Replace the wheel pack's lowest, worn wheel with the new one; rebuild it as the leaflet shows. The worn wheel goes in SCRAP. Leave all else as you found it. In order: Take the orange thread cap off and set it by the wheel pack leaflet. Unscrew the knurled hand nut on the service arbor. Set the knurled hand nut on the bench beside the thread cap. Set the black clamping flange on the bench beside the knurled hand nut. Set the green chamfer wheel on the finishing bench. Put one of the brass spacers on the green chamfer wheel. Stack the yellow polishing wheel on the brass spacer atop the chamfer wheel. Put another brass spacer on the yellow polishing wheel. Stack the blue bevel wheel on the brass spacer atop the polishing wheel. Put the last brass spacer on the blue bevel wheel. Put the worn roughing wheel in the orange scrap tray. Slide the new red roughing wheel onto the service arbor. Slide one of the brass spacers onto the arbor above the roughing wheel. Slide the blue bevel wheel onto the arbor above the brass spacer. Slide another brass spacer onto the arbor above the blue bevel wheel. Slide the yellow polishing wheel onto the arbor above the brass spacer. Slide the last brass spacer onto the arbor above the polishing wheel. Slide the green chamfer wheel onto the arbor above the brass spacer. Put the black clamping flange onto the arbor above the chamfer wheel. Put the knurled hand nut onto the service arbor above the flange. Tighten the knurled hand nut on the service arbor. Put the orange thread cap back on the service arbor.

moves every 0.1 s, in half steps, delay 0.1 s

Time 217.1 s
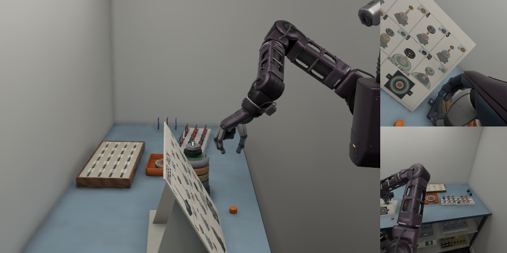C516 R533611560500600500400500502028t513521604i520562605m505562605r492534555l482533549e570538618

R507616494e457588484
R503610499e461596497
R503598499
R500574500
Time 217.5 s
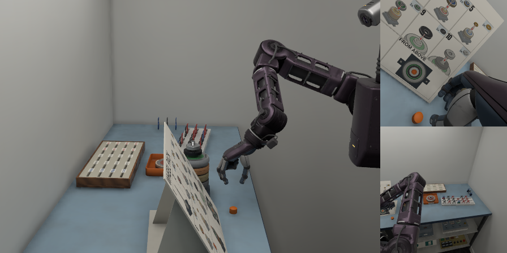C516 R534632559500600500400500504031t513518604i520561605m505562605r492534556l482533550e562554616

R503548499
R503524499
hold
hold
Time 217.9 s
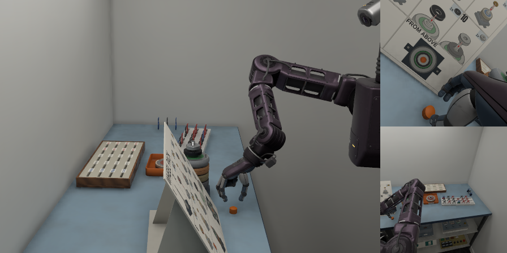C516 R534641560500600500400500504031t513517604i520561605m505562605r492534556l482533550e561560615

hold
R502506496
R504516497
R504528497
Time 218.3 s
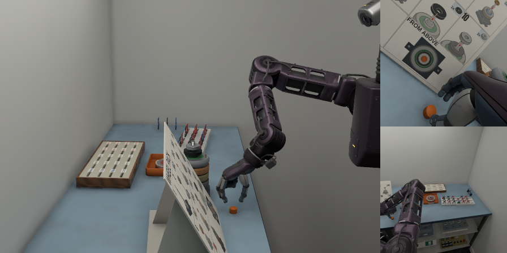C516 R534642559500600500400500504031t513517604i520561605m505562605r492534556l482533550e560561615

R504534500
R504530500
R503522499t500504500i500495500m500495500
R501512498
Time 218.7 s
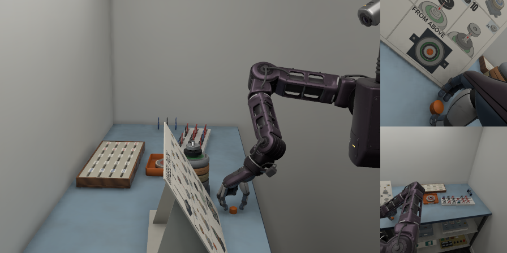C516 R535648559500600500400500504027t513519604i520559605m505559605r492534556l482533550e560566615

R501506498t500504500i500495500m500495500
Rt500504500i500495500m500495500
Ri500495500m500495500
Rt500504500i500495500m500495500
